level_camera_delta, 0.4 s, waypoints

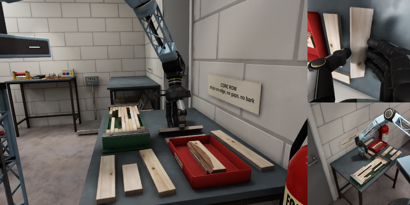R 105 297 839, 6 93 -36, -16 36 92, 35, tips 0 -30 175, 30 28 178, 0 27 178, -30 27 178. Camera 336, -1 22 97, 100 3 0

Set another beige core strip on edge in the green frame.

R498500511466500494483t500507499i500496500m500495500r500496500
